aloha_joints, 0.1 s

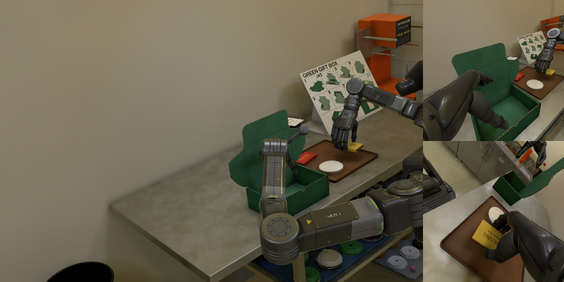R joints 86 40 -52 54 101 -102 -80, 585 -306 60, 0 0 -100, -10 100 0, 53, tips 16 14 124, 21 82 125, 4 82 125, -13 81 122, -28 78 109. L joints 91 60 -64 113 86 -46 40, 534 124 193, 10 -57 -82, -88 33 -34, 96, tips 15 12 123, 21 -103 125, 4 -107 125, -13 -107 122, -28 -104 102. Torso joints 180. Base. Camera -475 1245 914, 71 -59 -38, -67 -73 -14
[1.590, 1.044, -1.118, 1.974, 1.496, -0.796, 0.691, 1.00, 0.015, 0.012, 0.123, 0.021, -0.103, 0.125, 0.004, -0.107, 0.125, -0.013, -0.107, 0.122, -0.028, -0.104, 0.102, 1.499, 0.700, -0.904, 0.935, 1.770, -1.786, -1.393, 0.55, 0.016, 0.014, 0.124, 0.021, 0.082, 0.125, 0.004, 0.082, 0.125, -0.013, 0.081, 0.122, -0.028, 0.078, 0.109, 0.180, 0.000, 0.000, 0.000]

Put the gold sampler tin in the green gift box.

[1.590, 1.044, -1.118, 1.974, 1.496, -0.796, 0.690, 1.00, 0.015, 0.012, 0.123, 0.021, -0.106, 0.124, 0.004, -0.107, 0.125, -0.013, -0.107, 0.121, -0.028, -0.105, 0.103, 1.516, 0.747, -0.870, 1.054, 1.804, -1.826, -1.288, 0.40, 0.016, 0.031, 0.121, 0.021, 0.073, 0.124, 0.004, 0.076, 0.124, -0.012, 0.079, 0.122, -0.028, 0.078, 0.109, 0.180, 0.000, 0.000, 0.000]
